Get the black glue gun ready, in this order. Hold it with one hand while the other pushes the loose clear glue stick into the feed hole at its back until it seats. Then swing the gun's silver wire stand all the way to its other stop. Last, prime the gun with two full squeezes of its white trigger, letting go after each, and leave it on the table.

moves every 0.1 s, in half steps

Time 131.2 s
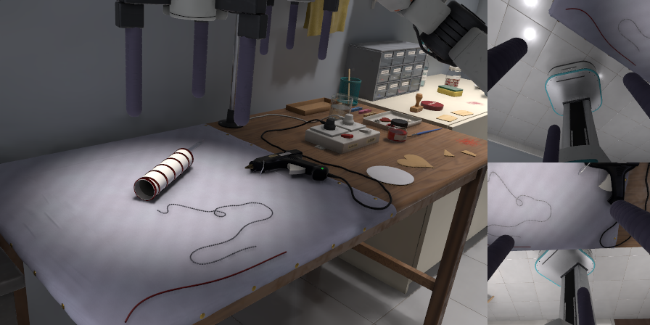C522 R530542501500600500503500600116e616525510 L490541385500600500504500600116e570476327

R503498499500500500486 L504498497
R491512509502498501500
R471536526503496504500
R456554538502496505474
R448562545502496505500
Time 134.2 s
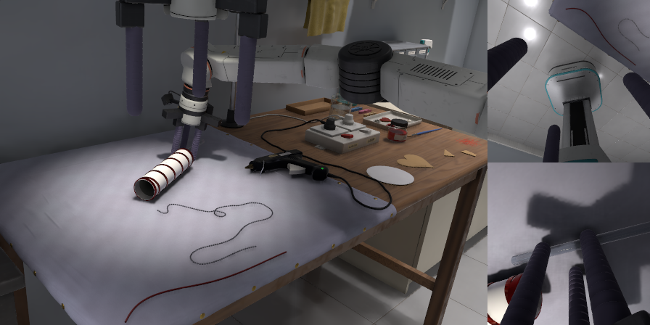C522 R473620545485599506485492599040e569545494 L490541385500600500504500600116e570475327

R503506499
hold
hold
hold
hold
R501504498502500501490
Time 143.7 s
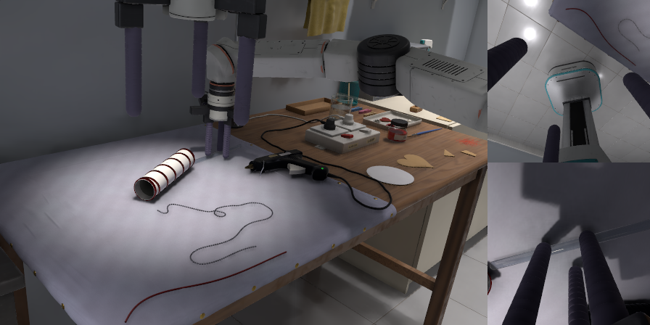C522 R497619553500600500516500599038e580542501 L490541386500600500503500600116e570475327

R553494556
R551496555
R540498540
R519496516
hold
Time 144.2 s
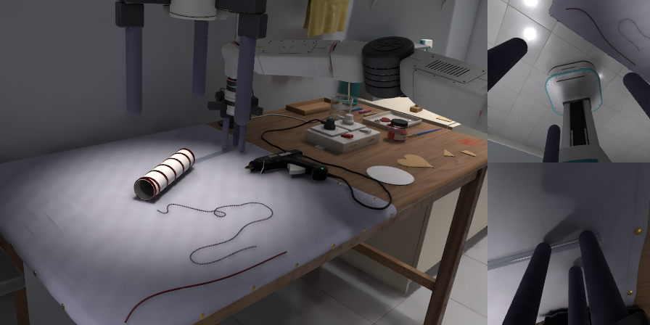C522 R506619564500600500516500599038e583543503 L490541385500600500503500600116e570475327

R503496495
hold
hold
hold
hold
R505494494
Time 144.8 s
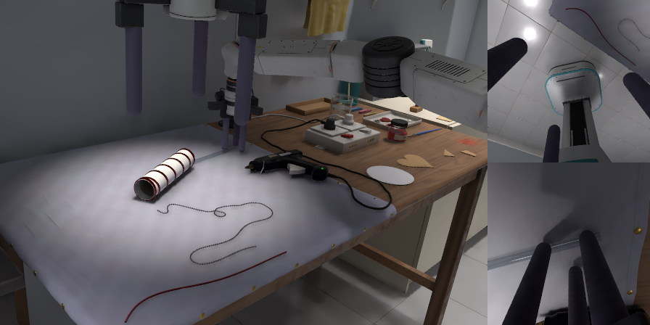C522 R506619563500600500516500599038e583543503 L490541385500600500504500600116e570475327

hold
R504494496
hold
hold
R504498497
R501506498
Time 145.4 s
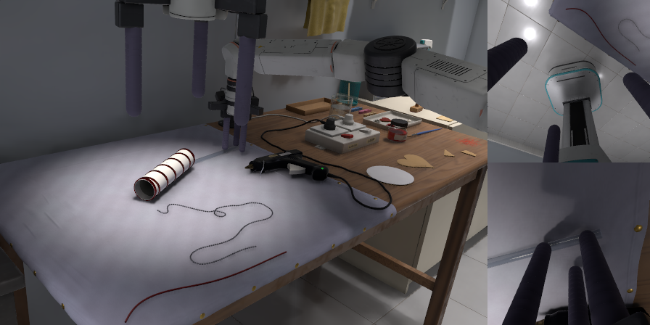C522 R506619563500600500516500599038e584543503 L490541385500600500503500600116e570475327

R497514501
R500510500
hold
R504502497500500500462
hold
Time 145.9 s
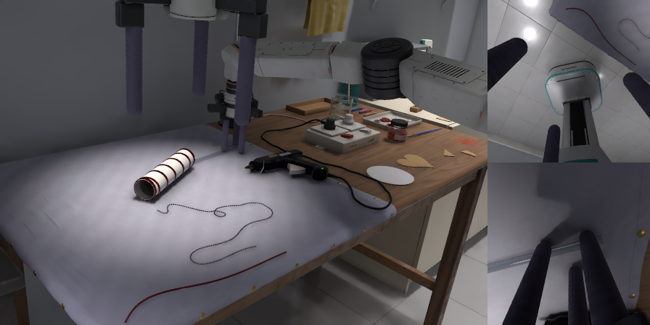C522 R506620564500600500516500599036e582544502 L490541385500600500503500600116e570476327

hold
R504502497
hold
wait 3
R502490496
R504474497
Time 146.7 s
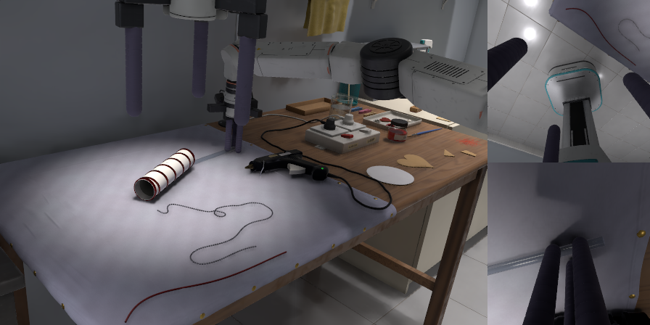C522 R506620564500600500516500599017e582544502 L490541385500600500503500600116e570476327

R514438498
R525408495
R522412475500496500500
R513432453498490499500
R499462430499486497500
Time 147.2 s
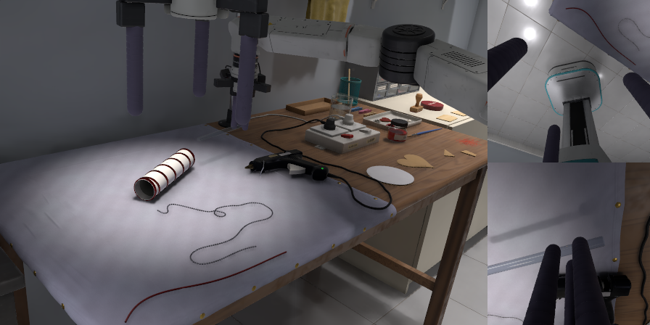C522 R509601559500600500512500599017e593536506 L490541385500600500503500600116e570475327

R489488411499484497500
R485498401498482499500
R485500396498480499500
R484498393500480500500
R483498393499480502500 L504498497500500500482
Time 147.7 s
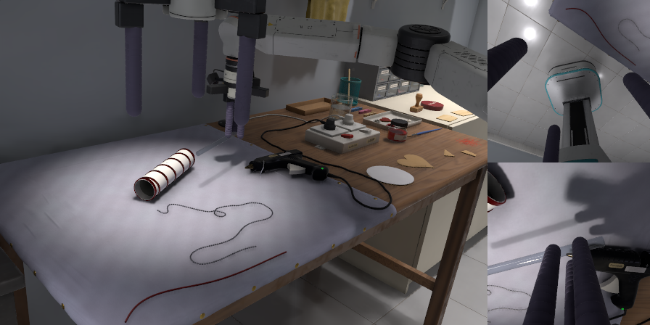C522 R504600533501600501495499600017e600536509 L490541385500600500503500600116e570476327

R483500393497480501500 L503520504500504500500e485512499
R484502393498480499500 L501554516500510500469e470520496
R483500393498480499500 L501574525500514500500e470524505
R482500394498480499500 L503578526502516501481e477526515
R483500395497480501500 L504576527502514501500e479528519
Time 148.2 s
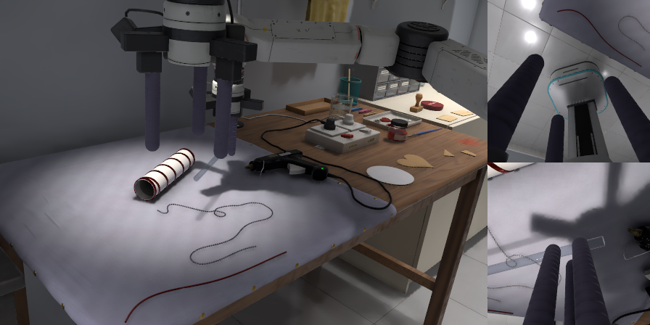C522 R499601504501600501476499597017e597534508 L490556390501600500513500599066e565479327

R483498395497480501500 L503576524502514501480e471530517
R482498394500480500500 L501576525501516503500e469534513
R483498393500480500500 L501578525499516502500e466540514
R482498394497480501500 L503576526500514500500e460544509
R483500395497480501500 L503574526502514501500e461544510
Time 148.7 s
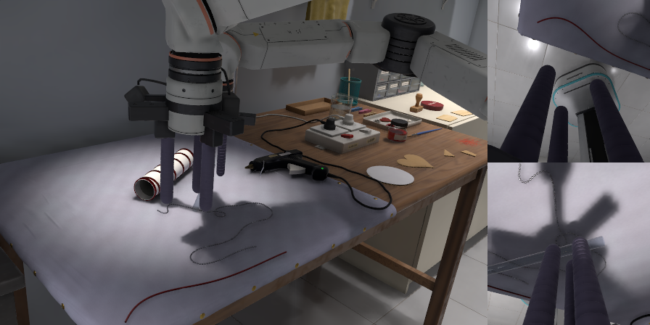C522 R494601475501600500457500590017e588531503 L490578398501600499527501596046e557488330

R483500395500480500500 L502576523502514501500e463550511
R482498394499480502500 L503576526502516501500e461556510
R483500395497480501500 L501570525502512501500e468554515
R483498395497480501500 L500562527e471554517
R489498425500486500500 L499554524e473554513
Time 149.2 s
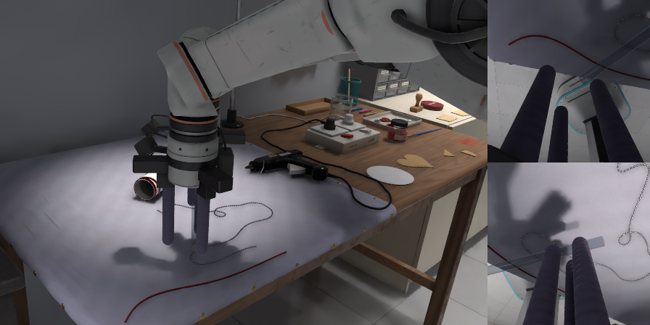C522 R489602446501600500440500580017e573527494 L490599406501600500538500593046e548502333

R497498467 L500552518e472554506
L502536510e478542500
L503514504e488522501
hold
hold
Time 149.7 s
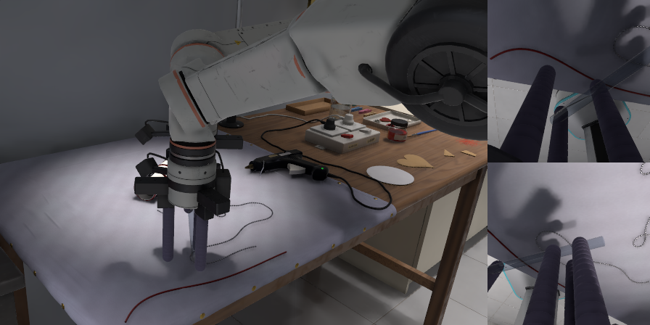C522 R488602442501600500439500579017e571527492 L490607409501600500538500593046e544509334

hold
hold
hold
R500498500 L504496497
hold
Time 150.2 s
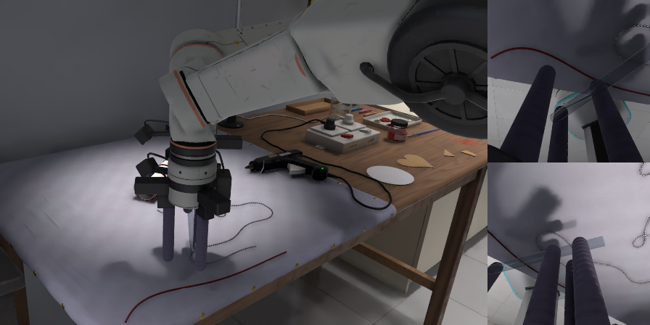C522 R488602442501600500439500579017e571527492 L490607409500600500538500593046e544509333

R502498501 L502496496
hold
hold
L504498497500500500460
L504498497500500500460
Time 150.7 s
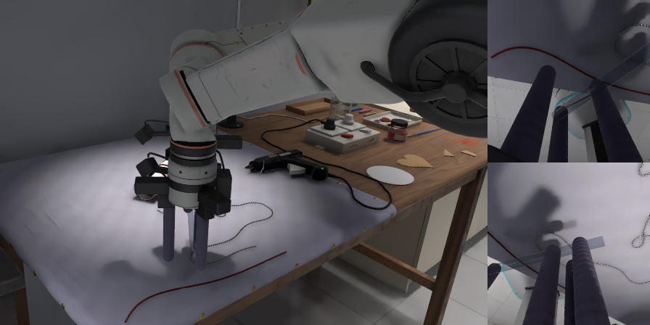C522 R488602442501600500439500579017e571527492 L490607408501600500538500593038e544508333

L501498498500500500460
L501498498500500500473
hold
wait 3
R502498496500498500533
hold
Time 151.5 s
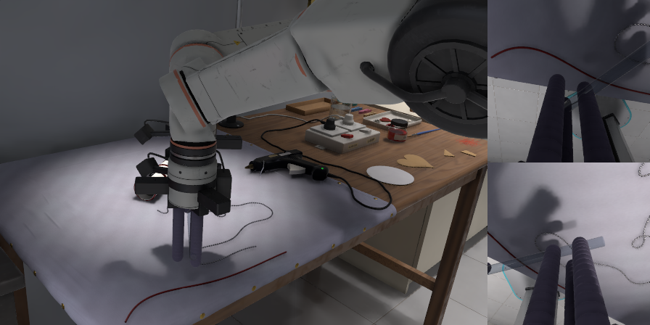C522 R488602442500600500439500579018e571527492 L490607408501600500538500593018e544509333

R504496497
hold
hold
hold
R501492507
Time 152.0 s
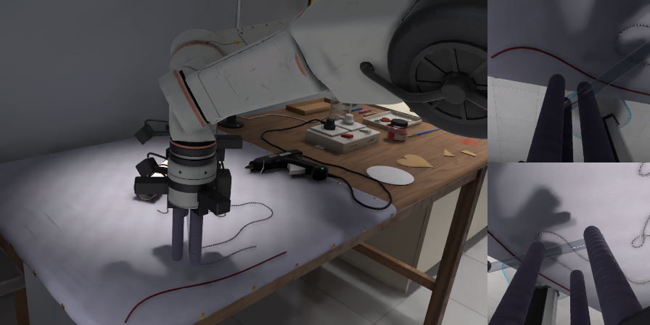C522 R488602442501600500438500579050e571527492 L490607408501600500538500593018e544509333

R497472541
R496454570500498500503
R505464565500486500500 L503496499
R515484550500472500506
R520496539500464500500
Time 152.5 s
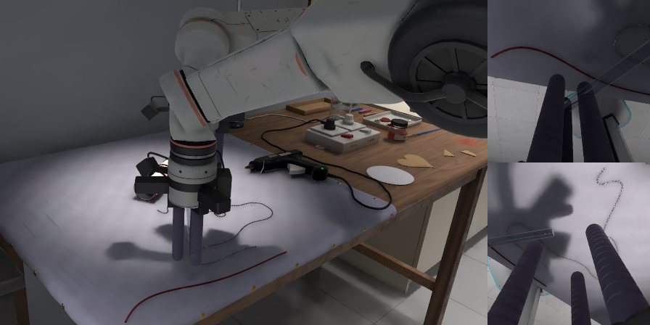C522 R489595458500600500427500569056e578525497 L490607409501600500538500593018e544509333

R522498536502462501503
R524500537502462501500
R524500537500464500504
R524500537501464498500
R522500536503462499503
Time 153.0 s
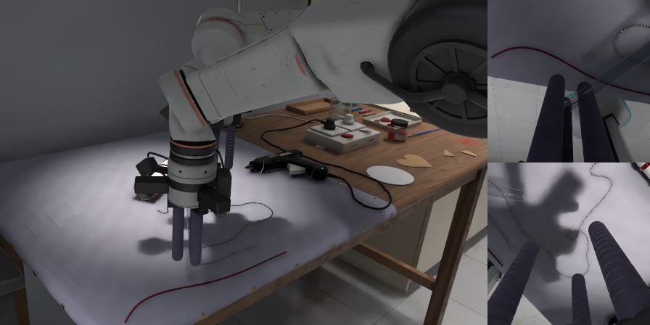C522 R495596468500600500407500538066e587527502 L490607409501600500538500593018e544509333

R523500534501462498500
R525500535500464500503
R524500537500464500500
R524500537500464500503
R522500536502462501500
